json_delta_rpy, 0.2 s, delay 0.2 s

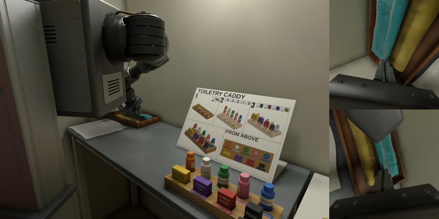R 683 -25 873, 68 -8 -73, 63 -43 64, 4. L 780 126 873, 68 -9 -73, -63 43 -65, 4. Camera -442 -410 1219, 95 18 -27, 19 -98 -1

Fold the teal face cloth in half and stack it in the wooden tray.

{"right": {"position": {"x": -6.2, "y": 4.4, "z": -5.3}, "rotation": {"roll": 0.7, "pitch": 1.0, "yaw": 0.0}}, "left": {"position": {"x": -6.8, "y": 5.1, "z": -5.9}, "rotation": {"roll": 0.7, "pitch": 1.0, "yaw": 0.2}}}
